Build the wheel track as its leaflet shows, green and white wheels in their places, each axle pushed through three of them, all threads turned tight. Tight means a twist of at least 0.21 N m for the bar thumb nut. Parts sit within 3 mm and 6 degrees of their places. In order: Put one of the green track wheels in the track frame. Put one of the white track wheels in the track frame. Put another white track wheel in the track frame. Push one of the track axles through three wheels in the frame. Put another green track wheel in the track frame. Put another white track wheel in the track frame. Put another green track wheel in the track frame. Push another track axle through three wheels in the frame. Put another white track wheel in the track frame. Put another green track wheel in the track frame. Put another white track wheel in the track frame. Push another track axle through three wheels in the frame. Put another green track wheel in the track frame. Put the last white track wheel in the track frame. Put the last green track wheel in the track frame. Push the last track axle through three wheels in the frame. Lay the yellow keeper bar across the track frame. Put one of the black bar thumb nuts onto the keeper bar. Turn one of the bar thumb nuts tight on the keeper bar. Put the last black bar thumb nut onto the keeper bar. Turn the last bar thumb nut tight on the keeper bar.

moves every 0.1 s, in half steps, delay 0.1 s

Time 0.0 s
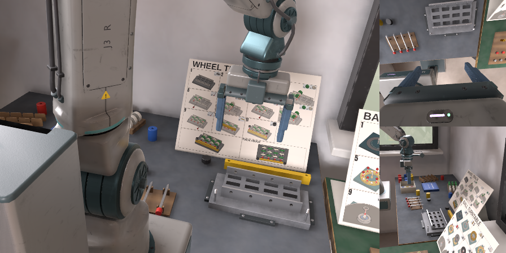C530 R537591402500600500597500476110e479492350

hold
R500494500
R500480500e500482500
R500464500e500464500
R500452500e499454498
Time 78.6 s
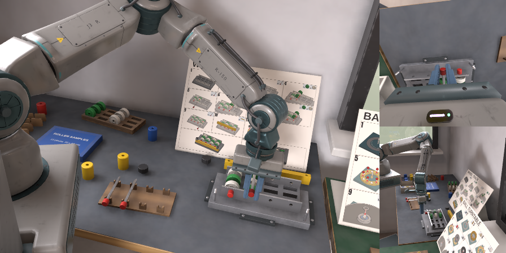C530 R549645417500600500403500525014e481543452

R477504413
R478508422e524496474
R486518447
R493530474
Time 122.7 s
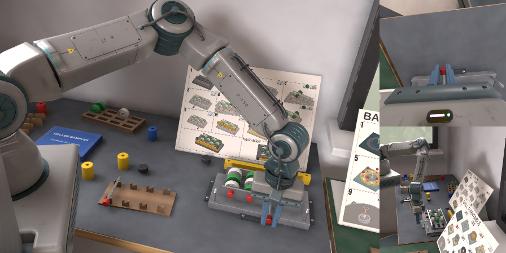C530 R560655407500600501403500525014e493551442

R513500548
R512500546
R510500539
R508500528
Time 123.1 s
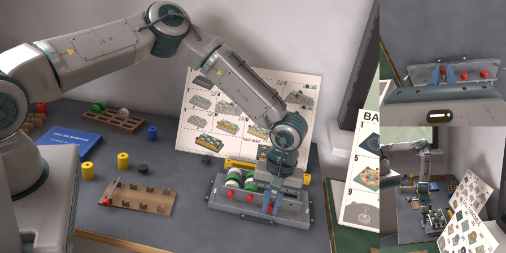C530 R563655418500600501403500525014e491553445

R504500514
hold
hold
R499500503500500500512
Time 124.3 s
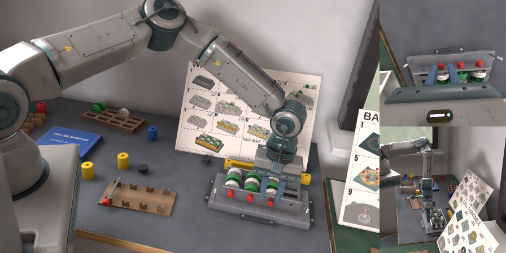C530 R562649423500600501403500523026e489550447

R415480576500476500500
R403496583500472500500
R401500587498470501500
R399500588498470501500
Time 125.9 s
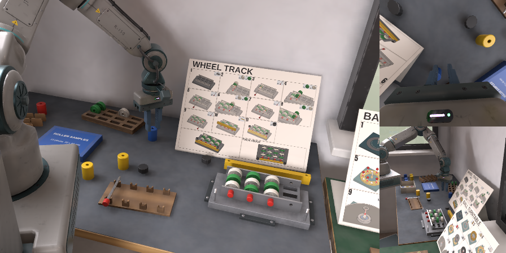C530 R480645495501600500417501444023e418530470

R401500587501470502500e434516500
R401500587501470502500
R399500588500472500500
R399500588500472500497
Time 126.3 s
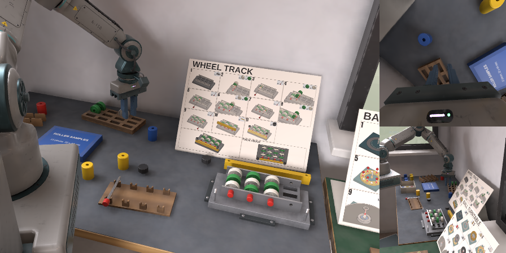C530 R459645514501600500432500427023e404533470

R400500585500470500497
R401500587500470500500
R401500587500472500500
R414506574501476502500
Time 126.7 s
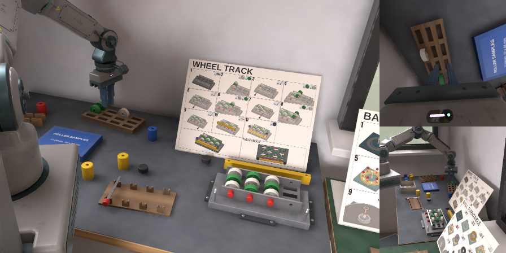C530 R437645532501600499449500414020e395539470

R440518551501482502500
R469518526501490502500
R488510512
hold
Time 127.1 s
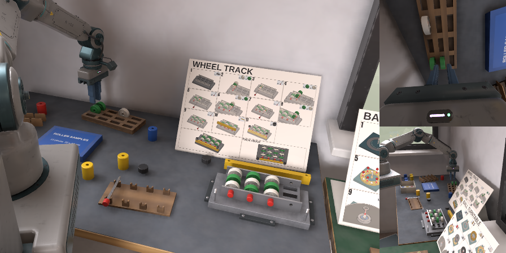C530 R426648542500600499459500409020e392547472

R500500500500500500500
hold
hold
R502498499
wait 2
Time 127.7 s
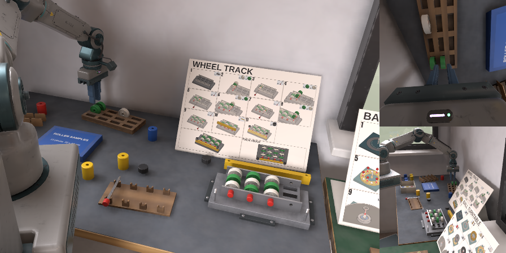C530 R426648542500600500459500409020e392547472

hold
R500514500e493514500
R498528501
R498530501
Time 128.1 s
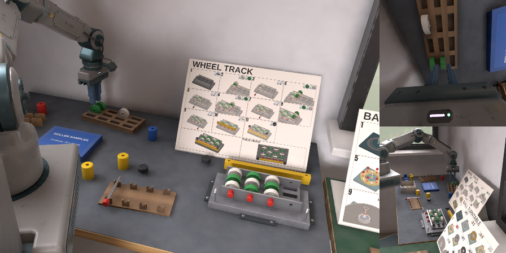C530 R426649542500600500459500409020e392548472

R500524500
hold
R500504500
R500500500
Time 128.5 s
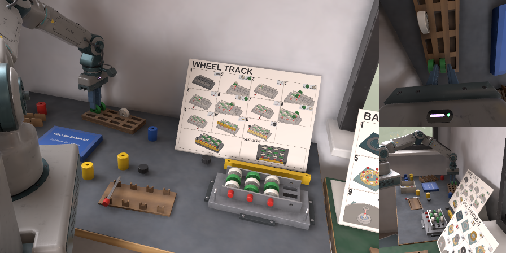C530 R426653542500600500459500409020e392552473

R500500500500500500486
hold
hold
hold
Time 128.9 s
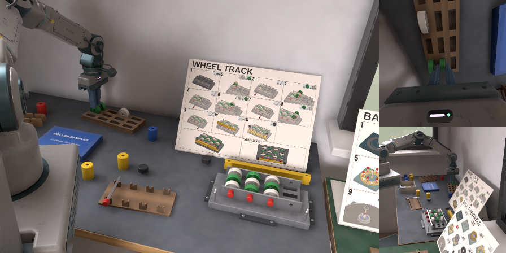C530 R426654542500600500459500409013e392552473

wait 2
R502484499
R502464499
R509434492
R523418481
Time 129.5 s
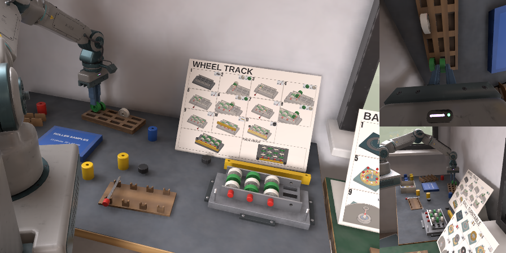C530 R426649542500600500459500409013e392549472

R556438458500498500500
R587474435500496500500
R604496422e538456493
R608498419500498500500e542464495
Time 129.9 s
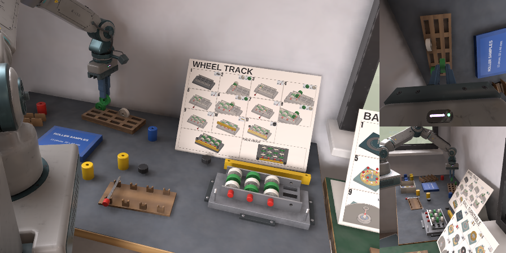C530 R440638531500600500461500408013e395536469

R607500418500496500500
R607500418
R608500419499498498500
R606500420499496498500
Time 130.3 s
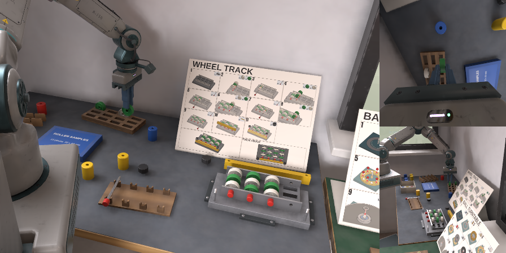C530 R462638514500600501463501407013e406529468

R605500419
R607500418498498501500
R608498419500498500500e576492493
R608500419500496500500
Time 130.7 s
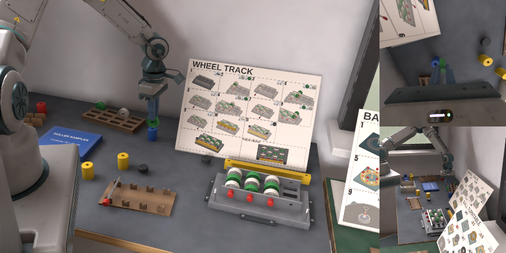C530 R485638497500600500465500406013e422524467

R607500418499496498500
R607498418
R605498419500498500500
R606500420500496500500
